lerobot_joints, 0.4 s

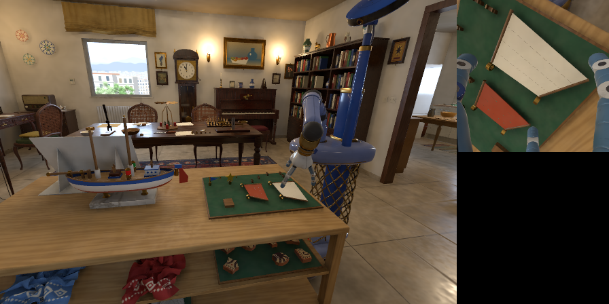R joints -46 66 19 50 -28 87 -23, 421 415 112, -3 -38 -93, 5 92 -38, 142, tips 0 -82 146, 72 41 147, -71 41 147. Torso joints 575. Base. Camera 906 1206 507, -21 -93 -31, -98 21 2
{"j1.pos": -46.3, "j2.pos": 65.7, "j3.pos": 19.0, "j4.pos": 50.2, "j5.pos": -27.5, "j6.pos": 87.1, "j7.pos": -22.9, "grip.pos": 100, "thumb_x.pos": 0.0, "thumb_y.pos": -81.8, "thumb_z.pos": 146.2, "index_x.pos": 71.5, "index_y.pos": 41.1, "index_z.pos": 146.9, "middle_x.pos": -71.0, "middle_y.pos": 41.1, "middle_z.pos": 146.8, "t1.pos": 575.3, "forward.pos": 0.0, "left.pos": 0.0, "turn_left.pos": 0.0}

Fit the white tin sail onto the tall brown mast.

{"j1.pos": -46.4, "j2.pos": 65.8, "j3.pos": 19.0, "j4.pos": 50.0, "j5.pos": -27.5, "j6.pos": 87.1, "j7.pos": -22.9, "grip.pos": 100, "thumb_x.pos": 0.0, "thumb_y.pos": -81.7, "thumb_z.pos": 146.2, "index_x.pos": 71.5, "index_y.pos": 41.0, "index_z.pos": 147.0, "middle_x.pos": -71.0, "middle_y.pos": 41.0, "middle_z.pos": 146.9, "t1.pos": 575.3, "forward.pos": 1.8, "left.pos": 5.3, "turn_left.pos": -0.9}
